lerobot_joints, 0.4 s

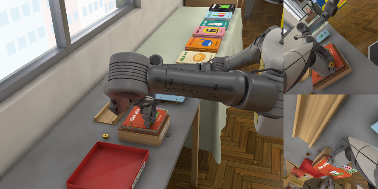R joints 34 42 -26 76 -81 78 -75, 624 -137 70, 0 100 -4, 0 -4 -100, 0, tips 18 46 133, 18 58 135, 7 49 68, -11 47 60. L joints 99 48 -119 103 -34 21 115, 524 16 87, 0 1 -100, 2 100 1, 17, tips 16 -33 134, 25 -66 135, 7 -67 135, -11 -47 60. Torso joints 652. Base. Camera 138 1069 816, 32 -82 -47, -94 -34 -5
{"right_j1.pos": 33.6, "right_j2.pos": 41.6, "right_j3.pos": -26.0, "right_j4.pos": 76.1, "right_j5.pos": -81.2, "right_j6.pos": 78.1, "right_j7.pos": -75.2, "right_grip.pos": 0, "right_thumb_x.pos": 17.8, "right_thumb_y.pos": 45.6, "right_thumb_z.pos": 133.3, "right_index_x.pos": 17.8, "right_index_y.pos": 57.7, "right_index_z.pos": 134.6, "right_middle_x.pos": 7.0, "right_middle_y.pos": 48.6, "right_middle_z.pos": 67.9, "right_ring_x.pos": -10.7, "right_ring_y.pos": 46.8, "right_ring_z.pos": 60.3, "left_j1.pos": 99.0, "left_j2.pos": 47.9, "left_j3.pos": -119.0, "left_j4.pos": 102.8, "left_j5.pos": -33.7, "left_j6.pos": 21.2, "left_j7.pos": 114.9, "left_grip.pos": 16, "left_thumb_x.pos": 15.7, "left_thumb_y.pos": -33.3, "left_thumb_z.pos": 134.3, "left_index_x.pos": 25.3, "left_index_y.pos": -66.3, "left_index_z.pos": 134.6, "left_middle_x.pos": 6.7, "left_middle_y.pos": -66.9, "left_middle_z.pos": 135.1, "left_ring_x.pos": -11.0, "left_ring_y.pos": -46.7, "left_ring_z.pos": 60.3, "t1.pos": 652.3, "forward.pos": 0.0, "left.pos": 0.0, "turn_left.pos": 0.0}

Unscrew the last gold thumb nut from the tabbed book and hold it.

{"right_j1.pos": 33.6, "right_j2.pos": 41.5, "right_j3.pos": -26.0, "right_j4.pos": 76.3, "right_j5.pos": -81.3, "right_j6.pos": 78.0, "right_j7.pos": -75.1, "right_grip.pos": 0, "right_thumb_x.pos": 19.8, "right_thumb_y.pos": 79.5, "right_thumb_z.pos": 115.3, "right_index_x.pos": 25.7, "right_index_y.pos": 21.9, "right_index_z.pos": 111.7, "right_middle_x.pos": 6.9, "right_middle_y.pos": 48.3, "right_middle_z.pos": 67.6, "right_ring_x.pos": -10.7, "right_ring_y.pos": 46.8, "right_ring_z.pos": 60.3, "left_j1.pos": 103.0, "left_j2.pos": 47.8, "left_j3.pos": -124.8, "left_j4.pos": 107.1, "left_j5.pos": -33.5, "left_j6.pos": 10.4, "left_j7.pos": 124.6, "left_grip.pos": 20, "left_thumb_x.pos": 15.5, "left_thumb_y.pos": -32.4, "left_thumb_z.pos": 133.4, "left_index_x.pos": 25.5, "left_index_y.pos": -68.8, "left_index_z.pos": 134.7, "left_middle_x.pos": 6.7, "left_middle_y.pos": -69.1, "left_middle_z.pos": 135.1, "left_ring_x.pos": -11.0, "left_ring_y.pos": -46.8, "left_ring_z.pos": 60.4, "t1.pos": 652.2, "forward.pos": 0.0, "left.pos": -0.1, "turn_left.pos": 0.0}
